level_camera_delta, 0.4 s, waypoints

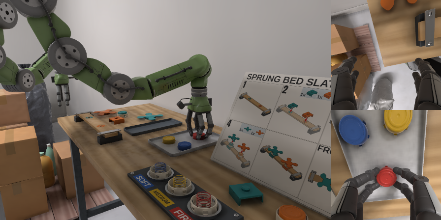R 119 324 921, 0 100 0, -44 0 90, 28, tips 18 -21 146, 18 24 146, -18 24 146, -18 -22 146. L -547 259 1324, 0 100 0, 31 0 -95, 126, tips 18 74 147, 18 -74 147, -18 -74 147, -18 74 147. Base. Camera 347, -1 24 97, 100 3 0

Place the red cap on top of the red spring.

R497458488500500500485t500511496i500484495m500485495r500513496 L500500500 B500500500
